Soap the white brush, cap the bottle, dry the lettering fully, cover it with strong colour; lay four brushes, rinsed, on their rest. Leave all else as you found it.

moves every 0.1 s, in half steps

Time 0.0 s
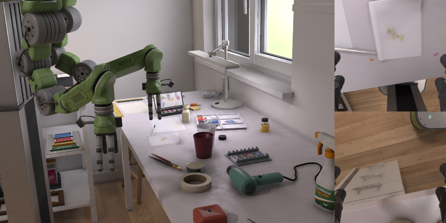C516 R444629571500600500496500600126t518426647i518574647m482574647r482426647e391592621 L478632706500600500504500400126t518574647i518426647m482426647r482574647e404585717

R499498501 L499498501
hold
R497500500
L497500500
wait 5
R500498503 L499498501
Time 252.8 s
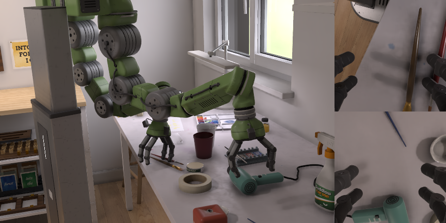C516 R553629536513599489401513499081t518451646i518549647m482549647r482451647e490592591 L479657632484598486572521566095t519556646i518445647m482445646r482555647e430616687

L517500517
L517500517
L511500514r500502500
L507500510
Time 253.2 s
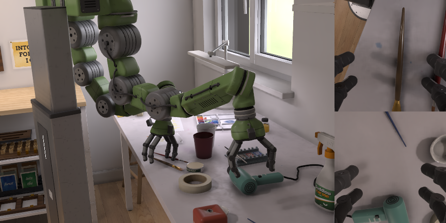C516 R553629536513599489401513499081t518451646i518549647m482549647r482451647e490592591 L483657635484598486572521566095t519556646i518445647m482445646r482554647e432616688

L503500506r500503500
hold
hold
L499500501r500503500
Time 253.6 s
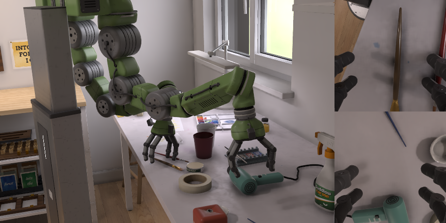C516 R553629536513599489401513499081t518451646i518549647m482549647r482451647e490592591 L483657636485598486572521566095t519556646i518445647m482445646r482554647e432616688

hold
Lr500504500
hold
hold
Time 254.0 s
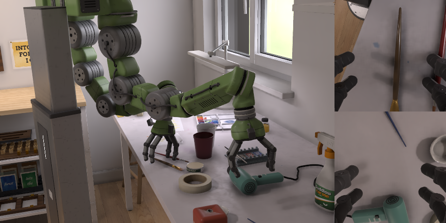C516 R553629536513599489401513499081t518451646i518549647m482549647r482451647e490592591 L483657636485598486572521566095t519556646i518445647m482445646r482555647e432616688

L497496500t500497500i500503500m500504500r500499500
L496490499t500491500i500508500m500509500r500492500
L497484497t500488499i500512499m500513498r500489500
L496482496501500499500i500512496m500513494r500489499
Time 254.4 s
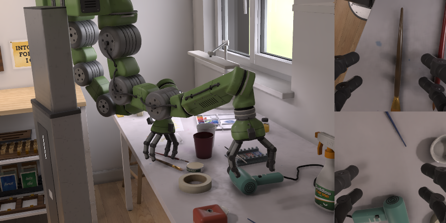C516 R553629536513599489401513499081t518451646i518549647m482549647r482451647e490592591 L483655635485598486572521566077t519546646i518453646m482455645r482548647e432615688

L497486497504500496500t500494498i500512490m500513488r500489493
L499490499506500494500t500496497i500513485m500513486r500488488
L503494500507500493500t500496495i500511488m500511490r500488486
L504496499507500493500t500493491i500511493m500510495r500489490
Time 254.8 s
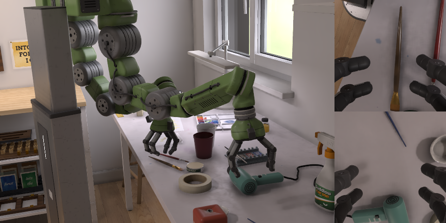C516 R553629536513599489401513499081t518451646i518549647m482549647r482451647e490592591 L484653635489599491573514567055t519540642i518469632m482470631r482533634e432614686

L504498499506500492500t500489488i500510498m500510499r500490495
L503498500506500492500t500490491i500506500m500505500r500490498
L503498500509500492500t500492495i500505500m500505500r500494499
L503498500509500492500t500494498i500504500m500503500r500494499
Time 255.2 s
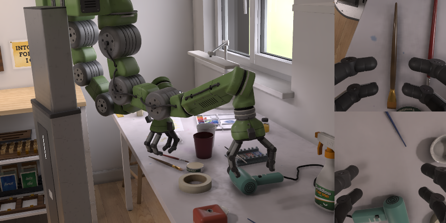C516 R553629536513599489401513499081t518451646i518549647m482549647r482451647e490592591 L485653635495600496574506567035t519528631i518477631m482478631r482523631e432613685

L503498497506500492500t500493499
L501498499504500493500t500498499i500501499m500501499r500499499
L501498501504500496500t500494497i500508496m500508496r500492496
L501498501503500497500t500499500i500501500m500501500r500499500
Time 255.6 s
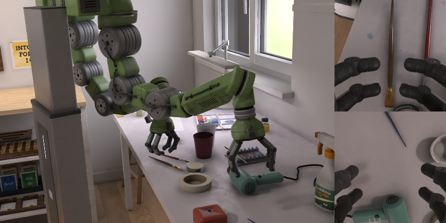C516 R553629536513599489401513499081t518451646i518549647m482549647r482451647e490592591 L486653635499600500574501567024t519522629i518482629m482483629r482518629e431613684

Lt500498499i500503499m500503499r500497499
Lt500493498i500509496m500509496r500490496
Lt500499501i500498501m500497501r500502501
L497500500i500496502r500504502
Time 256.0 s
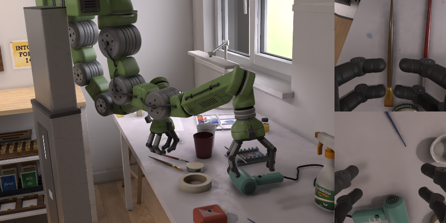C516 R553629536513599489401513499081t518451646i518549647m482549647r482451647e490592591 L487653635500600500574500567017t519518629i518486628m482486628r482514628e431613684

Lt500503502
L497508500
L497518500
L499530501
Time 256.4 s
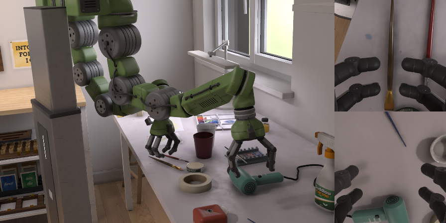C516 R553629536513599489401513499081t518451646i518549647m482549647r482451647e490592591 L486656634500600500574500567024t519520630i518480631m482480630r482520630e431614684

L499536501
L496536501
L497528500
L499520501
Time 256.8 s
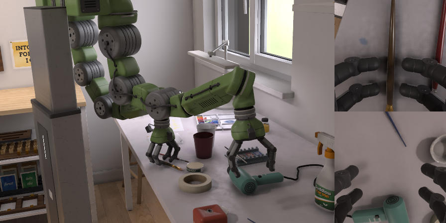C516 R553629536513599489401513499081t518451646i518549647m482549647r482451647e490592591 L486663635500600500574500567024t519520630i518480631m482480630r482520630e430616685

L499512501
hold
hold
Lt500495500i500503500m500503500r500498500
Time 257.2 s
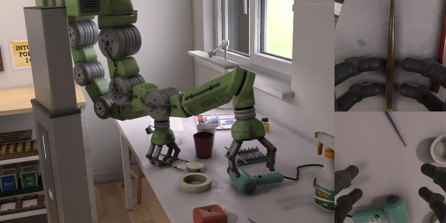C516 R553629536513599489401513499081t518451646i518549647m482549647r482451647e490592591 L486665635500600500574500567024t519520630i518480631m482480630r482520630e430617685

Lt500493500i500505500m500505500r500495500
L497500500
Li500505500m500505500r500495500
Lt500498500i500505500m500505500r500495500
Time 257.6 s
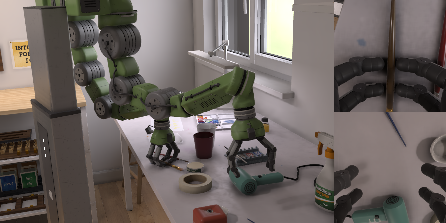C516 R553629536513599489401513499081t518451646i518549647m482549647r482451647e490592591 L486665634500600500574500567012t519514630i518486630m482485630r482515630e430617685

Lt500498500i500505500m500505500
Lt500497500i500505500m500505500r500495500
Lt500497500i500505500m500502500r500498500
L499502501501500499500t500499500i500501500m500499500r500501500
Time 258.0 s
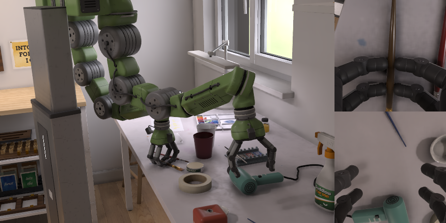C516 R553629536513599489401513499081t518451646i518549647m482549647r482451647e490592591 L486664634500600500574500567006t519511631i518490631m482488631r482512631e430617685

L499502501t500494495i500511493m500512493r500489493
L499500501t500487490i500521484m500522484r500478484
Lt500482486i500528477m500529477r500471477
L499498501i500526479m500527479r500473479
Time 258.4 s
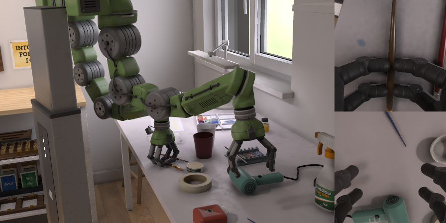C516 R553629536513599489401513499081t518451646i518549647m482549647r482451647e490592591 L487665635500600501574500567001t519509629i518492628m482491629r482510629e430617685

Li500525480m500526480
Lt499484489i500525481
L497500500
hold
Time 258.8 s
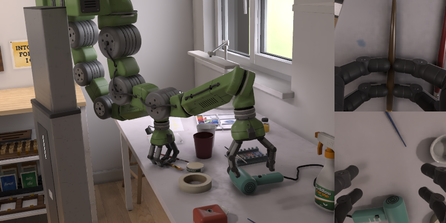C516 R553629536513599489401513499081t518451646i518549647m482549647r482451647e490592591 L486665635500600501574500567001t518509629i518492629m482491629r482510629e430617685

hold
hold
R494494494500502497500
R492488486500504494500
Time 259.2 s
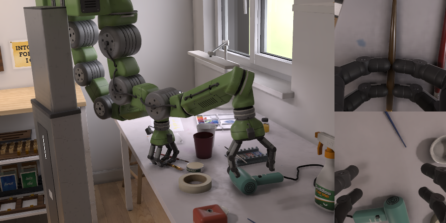C516 R553628535514598489401514500081t518451646i518549647m482549647r482451647e490592591 L486665635500600500574500567001t518509629i518492629m482491629r482510629e430617685

R486478469500506489500
R482468453499508482500
R475454435497512477500
R472444424497514475500
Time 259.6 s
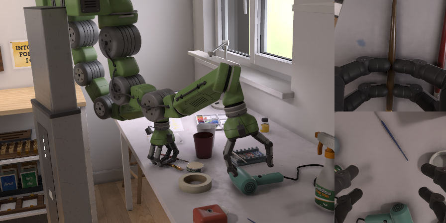C516 R549620523527595486404528507081t518451646i518549647m482549647r482451647e487591586 L486665635500600500574500567001t518509629i518492629m482491629r482510629e430617685

R473440419497512477500
R476438422494510483500
R483434429492506491500
R489434438489504500500
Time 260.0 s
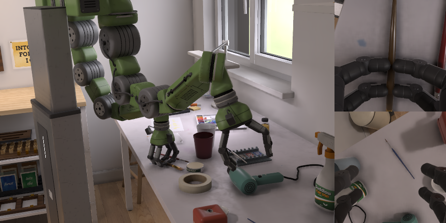C516 R545607506535592480408537511081t518451646i518549647m482549647r482451647e485586577 L486665634500600500574500567001t518509629i518492629m482491629r482510629e430617685

R493430445486506506500 L499494501
R497432452484510510500 L499488501
R497438458487512510500 L499480504500502500500
R496450465489512508500 L499470507500504500500
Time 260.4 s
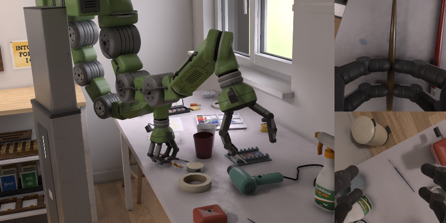C516 R544593495527591469407532515081t518451646i518549647m482549647r482451647e489575570 L486662635500600500575500567001t518509629i518492629m482491629r482510629e430616685

R496464476490510504500 L499462510500506497500
R496478487494506500500 L499460516501510496500
R496490496497504500500 L500460525506514494500
L500460534507520493500
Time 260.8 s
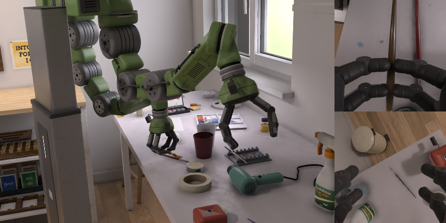C516 R544589492524591465407532518081t518451646i518549647m482549647r482451647e491571569 L487653639504600502580495560001t518509629i518492629m482491629r482510629e429615686

R499498501500500500500 L499458544509526492500
L500454551511530489500
L500450559513536487500
L501446566516540487500
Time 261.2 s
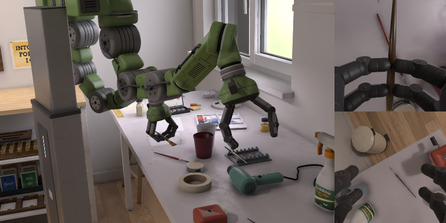C516 R544589492524591465407532518081t518451646i518549647m482549647r482451647e491571569 L487643651514599508591484537001t518509629i518492629m482491629r482510629e424612691

L504440572520542486500
L508434576524544487500
L517432579528546489500
L525434576533544490500
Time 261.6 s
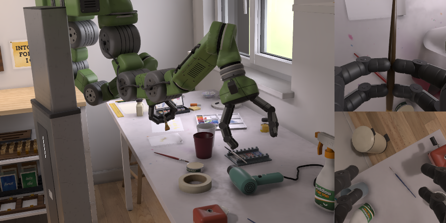C516 R544589492524591465407532518081t518451646i518549647m482549647r482451647e491571569 L491628668527595518596472501001t518509629i518492629m482491629r482510629e419605697

L524446561530534493500
L521460544524522496500
L513480524514512497500
Le494470506
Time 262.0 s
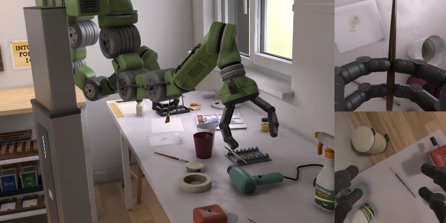C516 R544589492524591465407532518081t518451646i518549647m482549647r482451647e491571569 L495621676533591526594470483001t518509629i518492629m482491629r482510629e418600698

R497498503 Le493472504
Lt501484488i499525479m499526480r499473480e494476503
Le497478503
Le497478503
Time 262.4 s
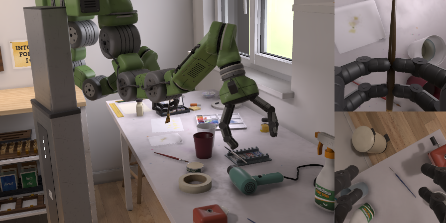C516 R544589492524591465407532517081t518451646i518549647m482549647r482451647e491571569 L495621676533590527594470483001t519509628i518492629m482491629r482510629e417599699

Le497478503
Le497478503
L507494504503500500500
R499498501 L520486509511502500500
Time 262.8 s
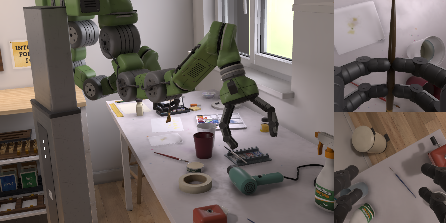C516 R544589492524591465407532518081t518451646i518549647m482549647r482451647e491571569 L496620676533590528594471482001t519509628i518492629m482491629r482510629e418599698

L540478511521504501500
L558476510525504503500
L569480504527500501500
L571488494527494501500
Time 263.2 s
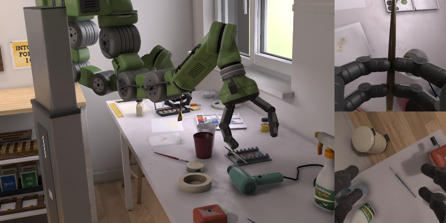C516 R544589492524591465407532517081t518451646i518549647m482549647r482451647e491571569 L509616678531584545595477477001t519509628i518492629m482491629r482510629e428593692

R499498501 L566490487524492501500
L562492486523492500500
L557494489525494497500
L550492493527500496500
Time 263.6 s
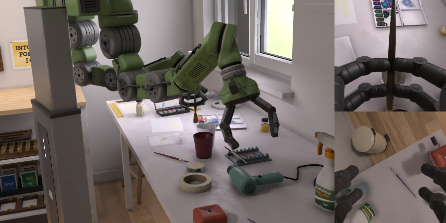C516 R545590492524591465407532517081t518451646i518549647m482549647r482451647e491571569 L523614676527573562596482478001t519509628i518492629m482491629r482510629e443586681

L542488497527504496500
L537484503530508496500
L528482509533510496500
L520482511533514496500
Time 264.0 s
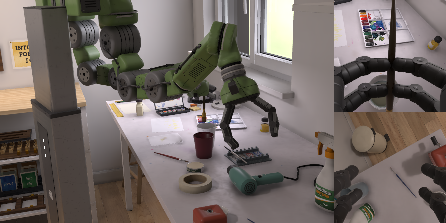C516 R545589492524591465407532517081t518451646i518549647m482549647r482451647e491571569 L531610677533557576594487469001t519509628i518492629m482491629r482510629e449584676

L514484514533516499500
L511488517531514500500
L508492517528512500500
L504498516524510499500
